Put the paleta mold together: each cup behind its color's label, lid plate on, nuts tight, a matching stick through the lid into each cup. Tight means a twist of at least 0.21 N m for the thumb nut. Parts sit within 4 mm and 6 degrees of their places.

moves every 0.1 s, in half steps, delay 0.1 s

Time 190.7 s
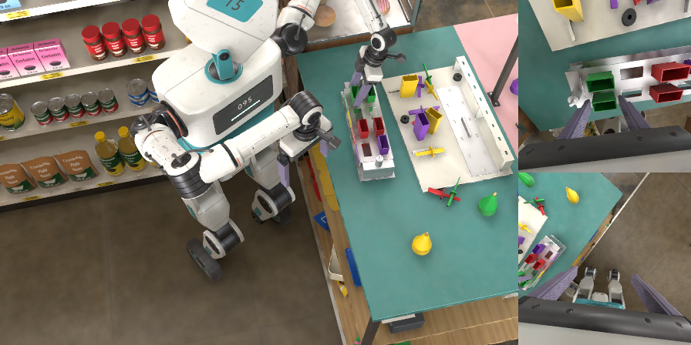C560 R515846451500600500424500435128e450790415 L560915563474597496512499401066e541806614

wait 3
L502484501
L506466502
L515448505
L531438507501500496482
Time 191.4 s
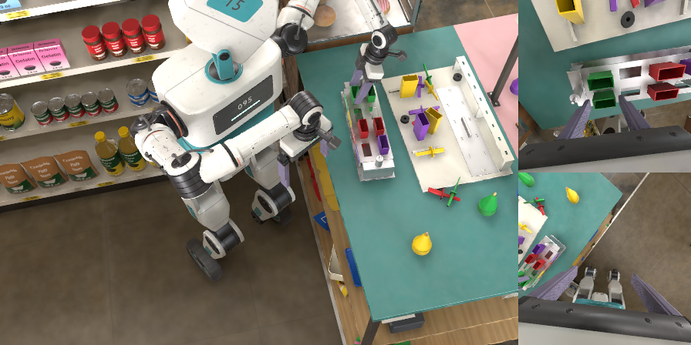C560 R515846451500600500424500435128e450790415 L561911563474597496512499401066e539805615

L562448515501500490500
L587462523503500484500
L603474527504502480500
L607484526503502476500
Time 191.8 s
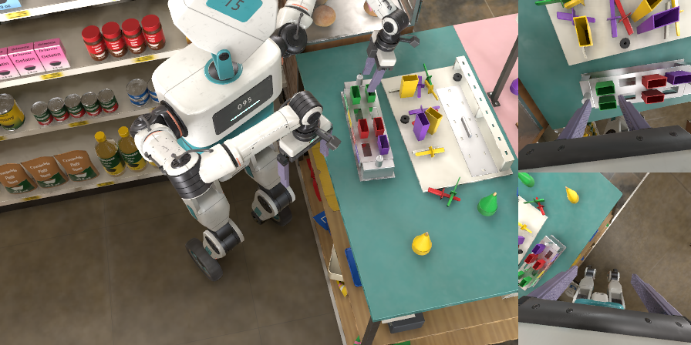C560 R515846451500600500424500435128e450790415 L574900566481598497512499401054e537803615

L607490526503500476500
L606494528504500480500
L595510525502500488500
L576524519
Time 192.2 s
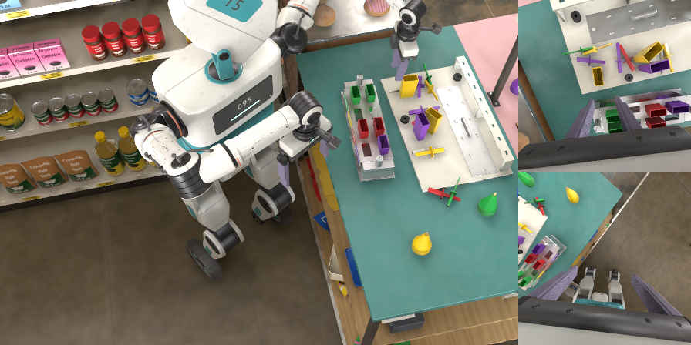C560 R515846451500600500424500435128e450790415 L598897572497600500511500401048e542806614

L544530513
L515530507
L500520500
L500506500501500498500
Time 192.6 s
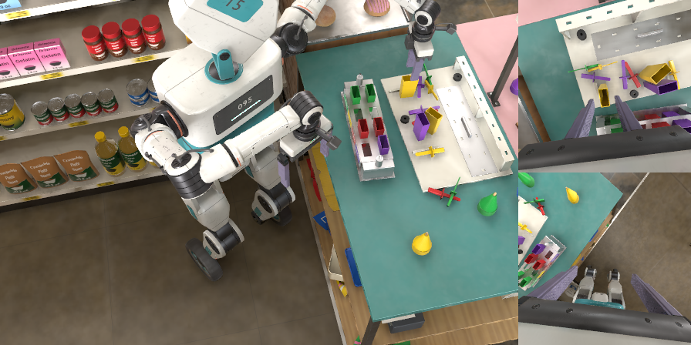C560 R515846451500600500424500435128e450790415 L608903575499600499511499401048e548811612

L500500500
hold
hold
L498514499
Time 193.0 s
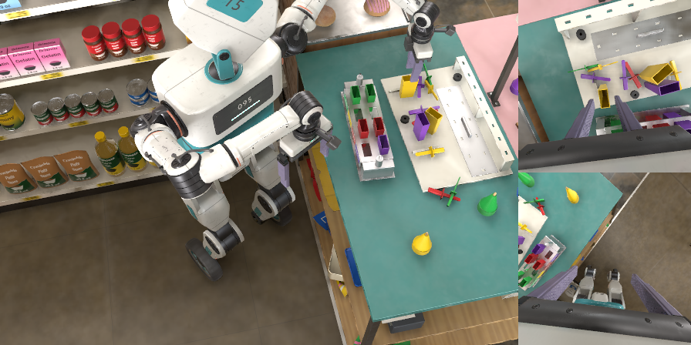C560 R515846451500600500424500435128e450790415 L608904575500600500511500401048e548811612

L496530499
L496538499
L498538499
L500534500
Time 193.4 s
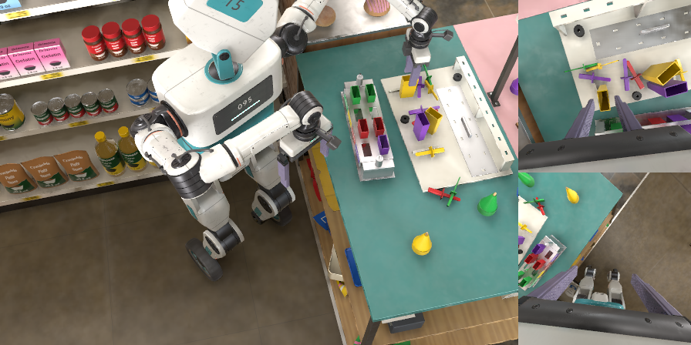C560 R515846451500600500424500435128e450790415 L608910575500600500511500401048e549812611

L500526500
L500514500
L500504500
hold
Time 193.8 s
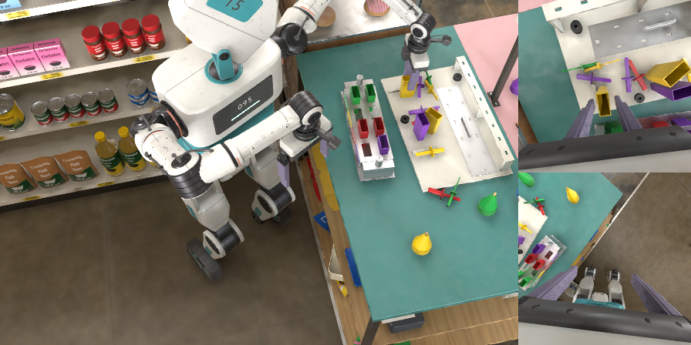C560 R515846451500600500424500435128e450790415 L608915575500600500511500401048e551813610

L499500502502500501473
hold
hold
hold
hold
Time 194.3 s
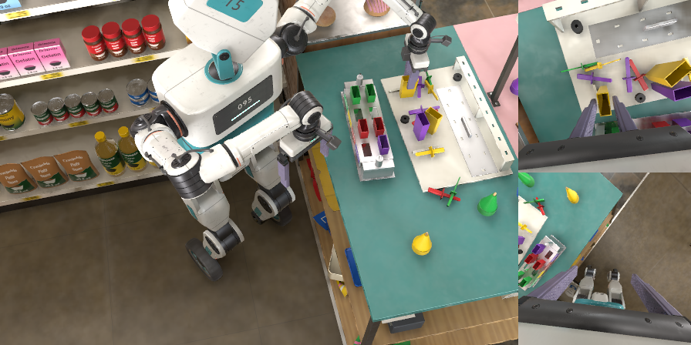C560 R515846451500600500424500435128e450790415 L608915575499600500511500401027e551813610

hold
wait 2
L501482498
L501460498
L495440494500492500500
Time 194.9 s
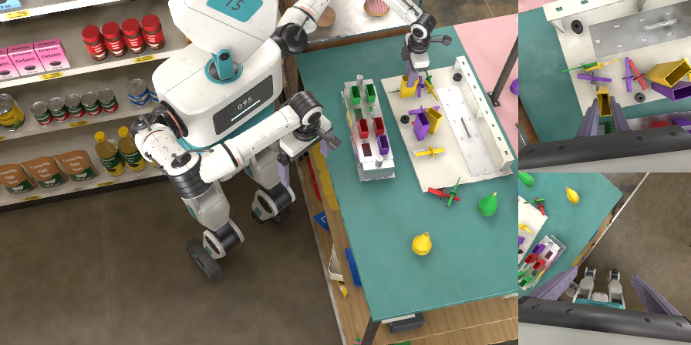C560 R515846451500600500424500435128e450790415 L608913575499600500511501401024e551813610

L486426490500480500500
L477430480500456500500
L465442470500436500500
L459454464500426500500
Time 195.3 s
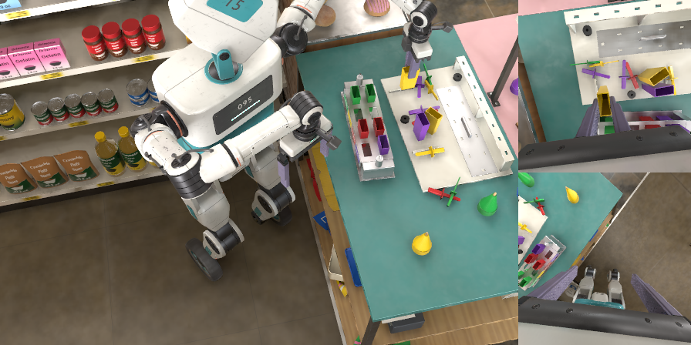C560 R515846451500600500424500435128e450790415 L605899572500600500529500404024e546808612

L456462459498424501500
L454468459498424501500
L454470459499424502500
L451476456499422502500e492488500
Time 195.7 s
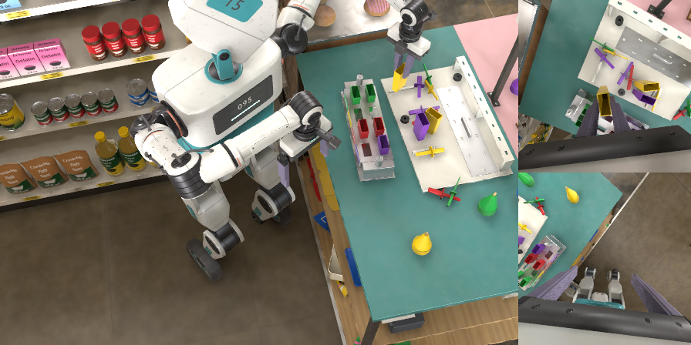C560 R515846451500600500424500435128e450790415 L595890564501600500576500435024e541803613

L449482455499422502500
L446492452499424502500
L444506449499430502500
L455534457500452500500
